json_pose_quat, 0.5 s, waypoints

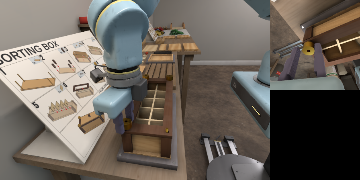R 532 316 89, 0 0 -100, -24 -97 0, 32. Base. Camera 443 574 297, 23 -86 -46, -97 -22 -7
{"arm": {"position": [0.532, 0.316, 0.089], "rotation": [0.000, 0.993, -0.119, 0.000], "gripper": 0.032}, "base": [0.000, 0.000, 0.000]}

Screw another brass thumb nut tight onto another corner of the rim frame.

{"arm": {"position": [0.529, 0.318, 0.088], "rotation": [-0.003, 0.975, -0.221, 0.001], "gripper": 0.001}}
